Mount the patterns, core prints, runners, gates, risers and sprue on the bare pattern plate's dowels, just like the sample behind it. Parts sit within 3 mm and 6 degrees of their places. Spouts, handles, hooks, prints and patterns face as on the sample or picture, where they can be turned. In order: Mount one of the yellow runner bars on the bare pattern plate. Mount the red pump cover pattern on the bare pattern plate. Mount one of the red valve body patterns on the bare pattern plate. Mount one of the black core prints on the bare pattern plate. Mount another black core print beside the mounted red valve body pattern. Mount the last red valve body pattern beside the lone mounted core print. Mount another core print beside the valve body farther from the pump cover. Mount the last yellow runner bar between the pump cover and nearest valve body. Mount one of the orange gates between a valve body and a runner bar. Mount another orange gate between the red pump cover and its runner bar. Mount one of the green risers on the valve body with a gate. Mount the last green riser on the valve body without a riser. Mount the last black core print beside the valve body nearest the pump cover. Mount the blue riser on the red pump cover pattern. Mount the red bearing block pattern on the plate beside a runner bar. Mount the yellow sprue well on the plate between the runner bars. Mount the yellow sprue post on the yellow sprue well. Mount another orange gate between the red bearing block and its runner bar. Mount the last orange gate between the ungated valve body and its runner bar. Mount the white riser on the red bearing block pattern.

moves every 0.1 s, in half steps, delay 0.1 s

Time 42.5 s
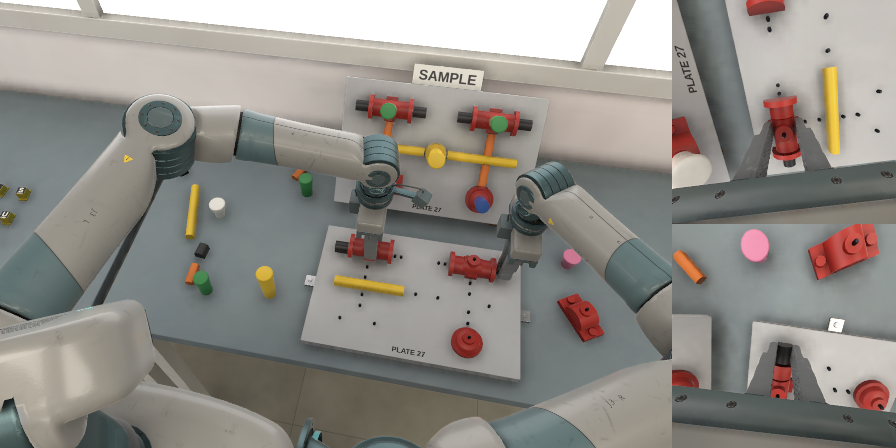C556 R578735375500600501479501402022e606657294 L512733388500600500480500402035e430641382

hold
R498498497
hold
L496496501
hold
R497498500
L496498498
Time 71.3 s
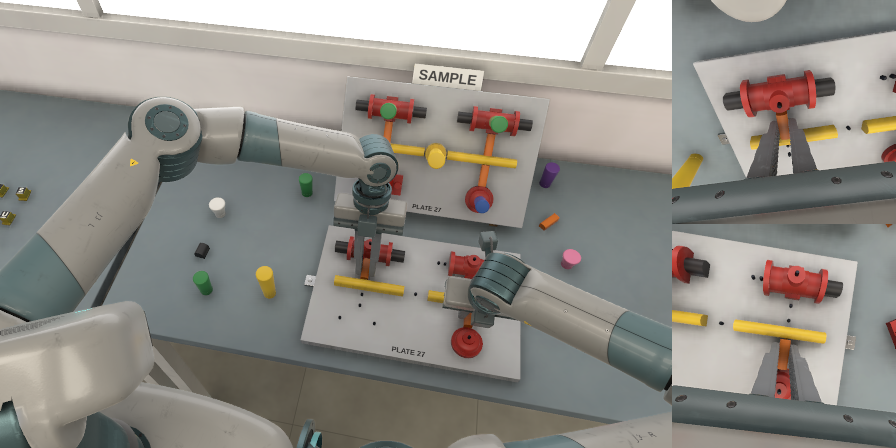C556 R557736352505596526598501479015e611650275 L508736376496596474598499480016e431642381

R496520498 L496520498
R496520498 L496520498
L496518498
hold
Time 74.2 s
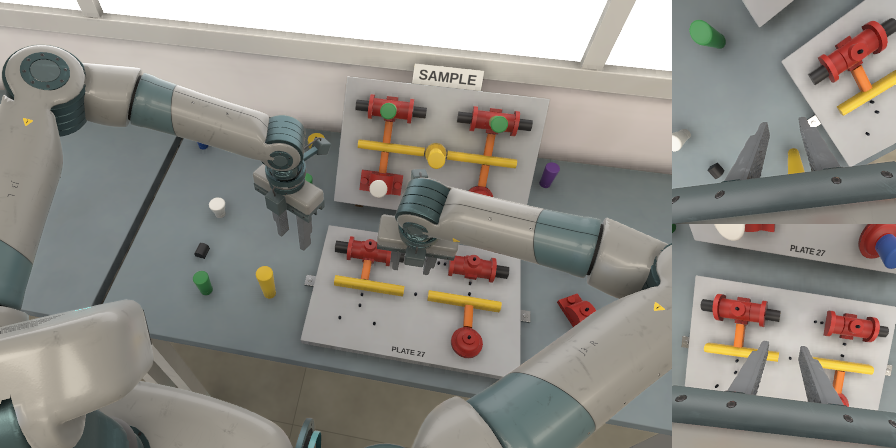C556 R525722375504598518598500480046e592642322 L467725390500600498575499434047e386623388

R395498597492500503500 L380498470512540486500e355490484
R397498600492500503500 L383500458512540486500e359494476
R400496603492500503500 L387498450512542486500
R404496605491500502500 L393498441511542484500
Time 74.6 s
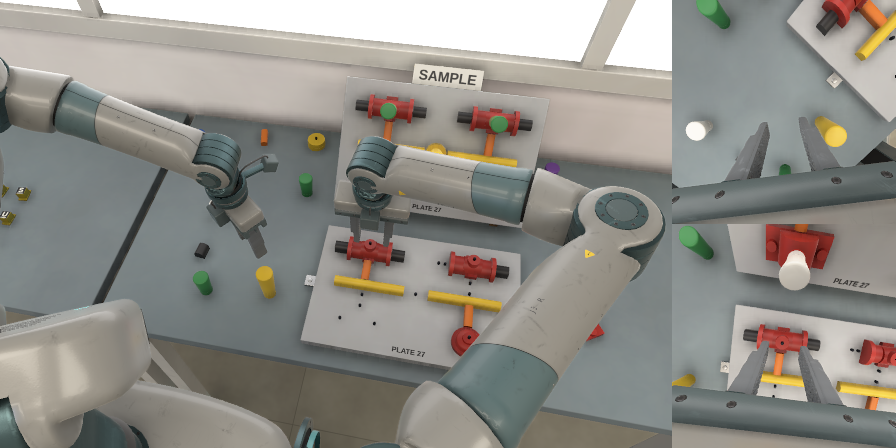C556 R507722391502599512598500480046e575643341 L447725385510599506557499418047e361621384

R408496607491500502500 L400498437508540484500
R412496609492500503500 L417500440506534485500
R416498611494500502500 L436500448504526489500
R421498612494500502500 L460504463502518493500
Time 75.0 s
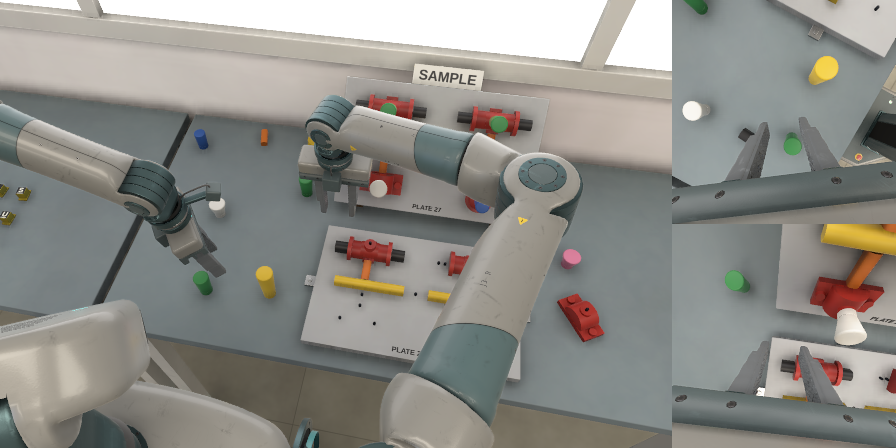C556 R491721410501600506598500479046e554644355 L431725376520598508537500407047e338624376

R427500610494500502500 L479506478
R441504597494500502500
R455510579
R474516549 L500498497500500500500
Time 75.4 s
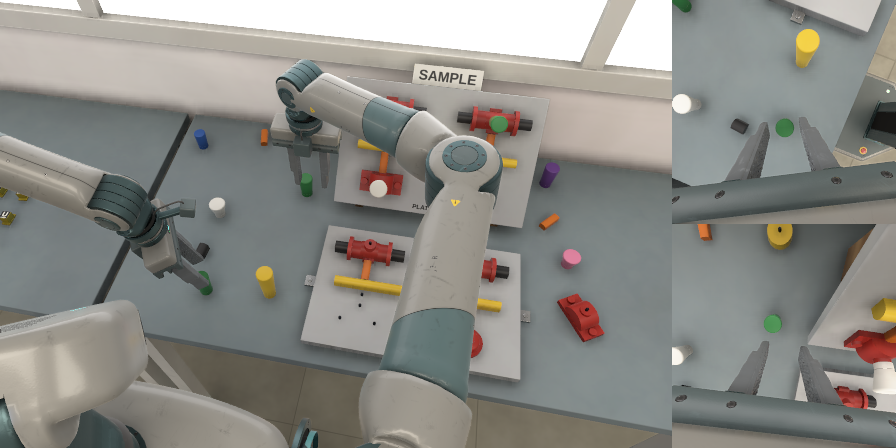C556 R479722428500600500598500479046e532647363 L427726372523597507531500405047e334626374

R489520526 L502498496
R499516508
hold
R502502499500500500500
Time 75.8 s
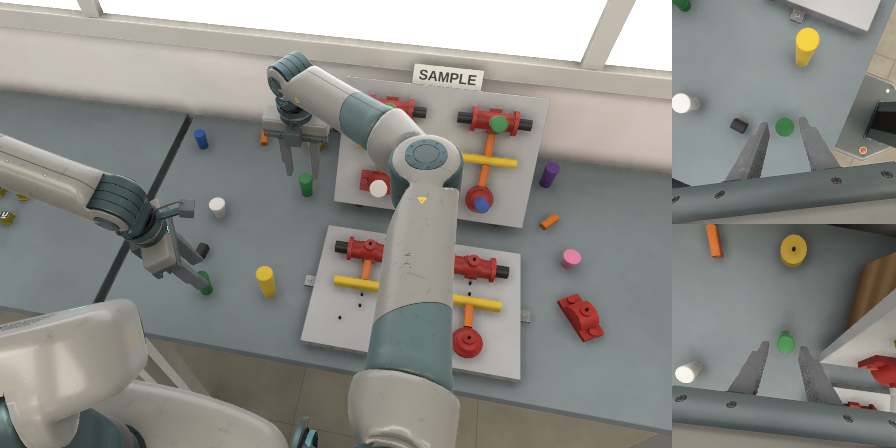C556 R476725433500600500598500479046e527649364 L427726372523597507531500405047e334626374

hold
hold
hold
hold
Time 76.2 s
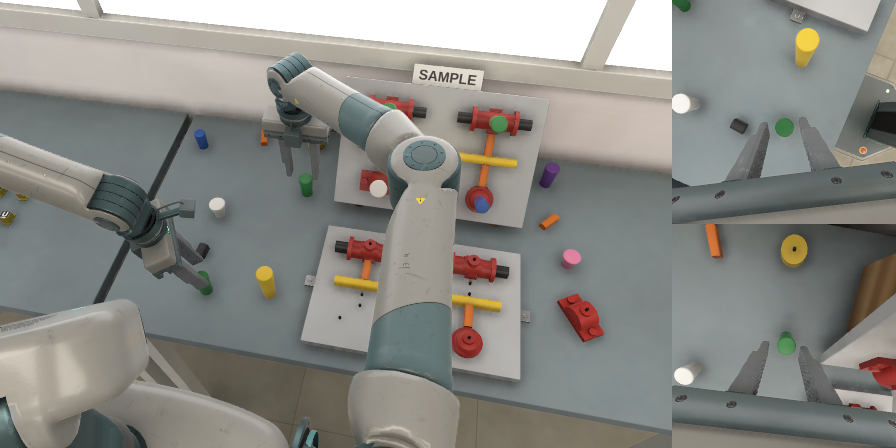C556 R476725433500600500598500480046e527649365 L427726372523597507531500405047e334626374

R505498496
R506498495 L505498496
R506498495 L506498495
hold
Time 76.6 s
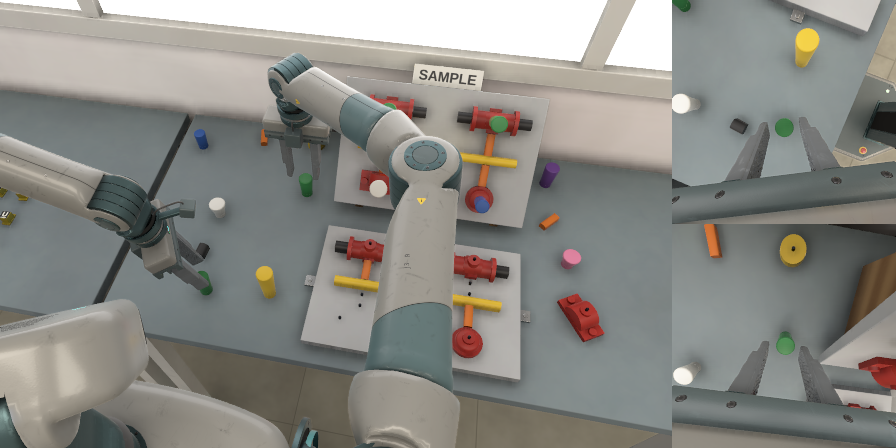C556 R476725433500600500598500479046e527649364 L427726372523597507531500405047e334626374

hold
hold
hold
R502512499 L500512500e505504504
R503528500 L500526500
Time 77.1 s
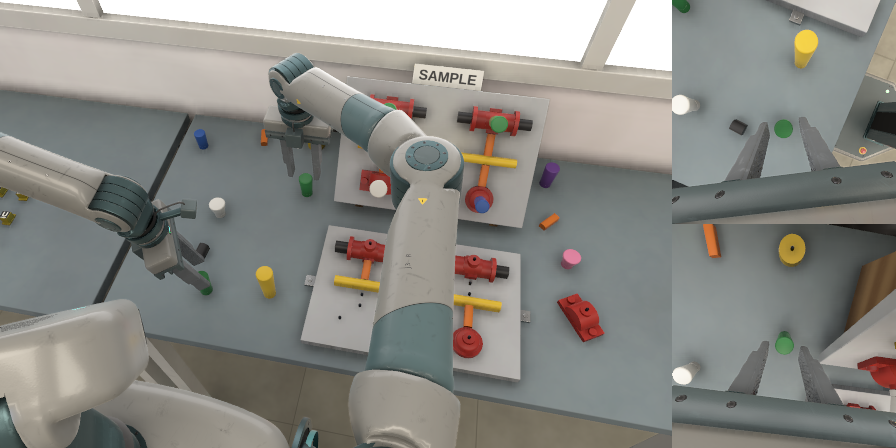C556 R476726433500600500598500479046e527649364 L427726372523597507531500405047e335626374

R506542501 L500540500
R503544500 L502544499
R503538500 L500538497
R500528497 L500528497
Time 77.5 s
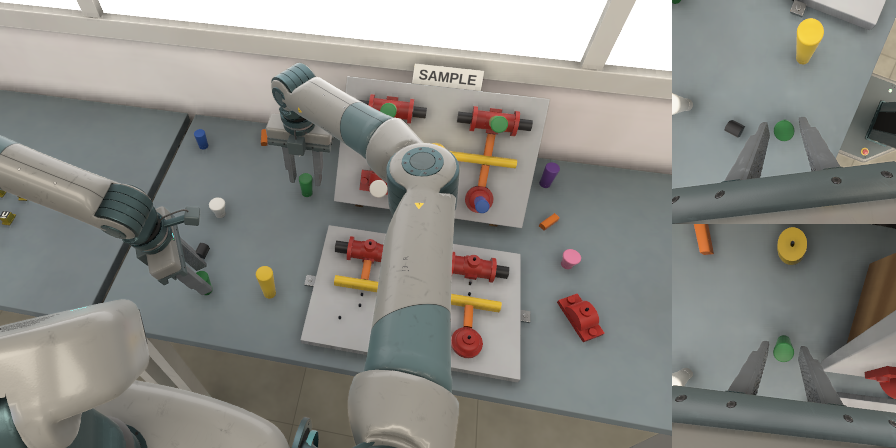C556 R477733434500600500598500480046e526653364 L427733372523597507531500405047e336631376

R502516496 L500516497
hold
L503502498
R503500498501500502460 L503500498500500500460
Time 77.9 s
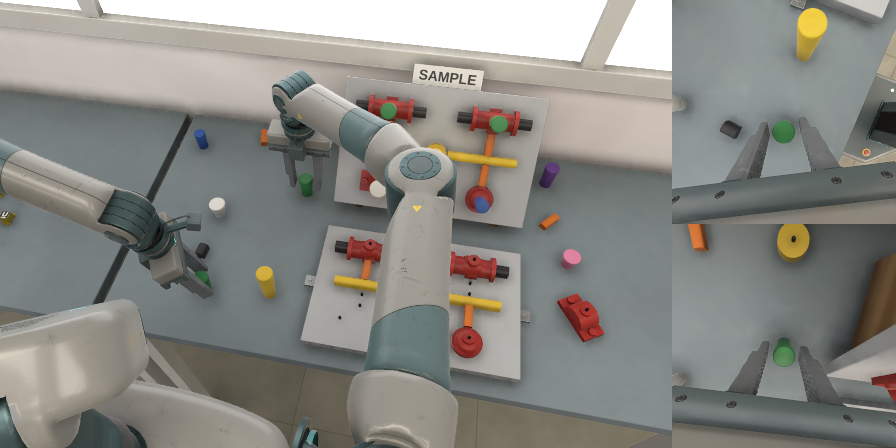C556 R477735433500600500598500480046e526655364 L427735372523597507531500405047e336633376

R502498499501500502460 L503498498500500500460
R500498497500500500460 L502498499500500500460
R500498497500500500490 L502498499503500500490
R500498497500500500490 L500498497503500500490
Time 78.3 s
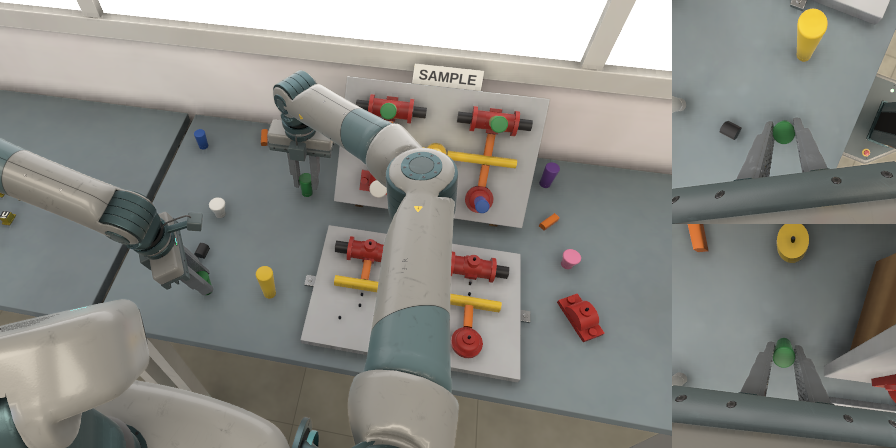C556 R477736433500600500598500480030e526655364 L427736372523597507531500405030e336633376

R502498496500500500490 L500498497500500500490
hold
hold
hold
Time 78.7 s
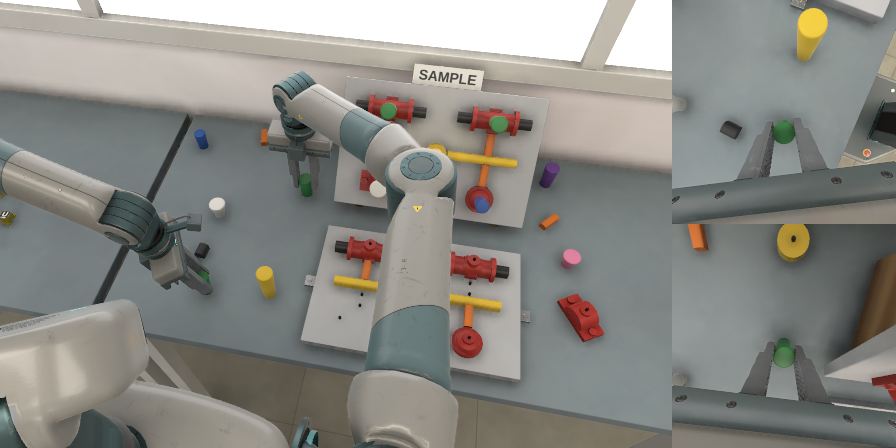C556 R477736433500600500598500480030e526655364 L427736372523597507531500405030e336633376

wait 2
R504484495 L503488498
R504470489 L506476498500502500500
R516446471 L518456507500504500500
R526430448e564452485 L532442513500506500500e526452505
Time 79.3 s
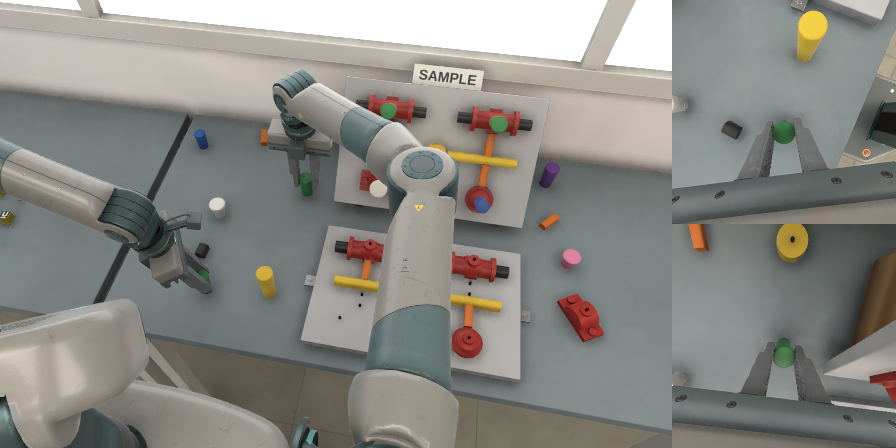C556 R477733433500600500598500479030e529652364 L427733372523597507531500405030e336630376

R542420423 L556430525500510500500e550442513
R553420405 L577428532500514500500e566442518
R567434392 L592432539500516500500e580450523
R576450388 L600440540500518500500
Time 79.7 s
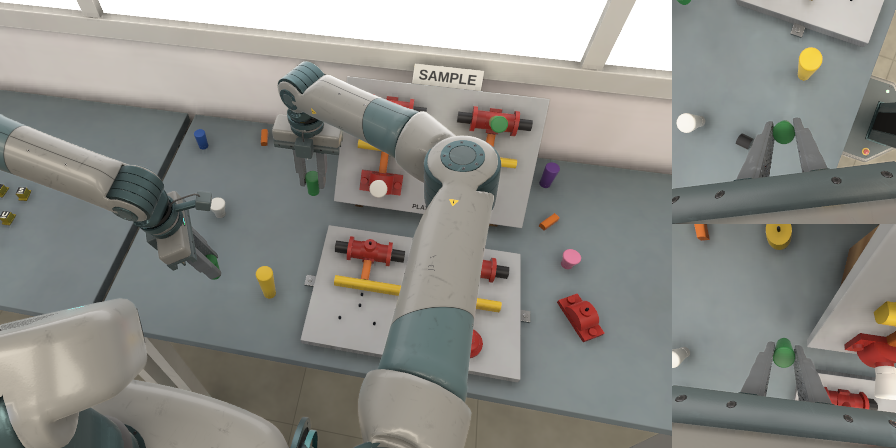C556 R484720420500600501598500480030e547643358 L437723377524597505525499403030e346621379

R586468388 L606454538502520499500
R594484389 L612470536502520499500
R602494396 L616486531502520499500
R609498403 L619492528502520499500e615508526
